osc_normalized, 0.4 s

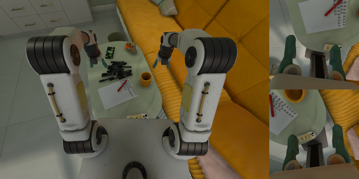R 493 -155 794, 0 0 -100, 0 -100 0, 72. L 482 227 806, 0 0 -100, 0 -100 0, 72. Camera 9 1 1363, 49 1 -87, 2 -100 0

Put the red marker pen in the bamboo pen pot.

[-0.002, 0.002, -0.061, 0.000, 0.000, 0.000, -1.00, -0.002, 0.002, -0.061, 0.000, 0.000, 0.000, -1.00]
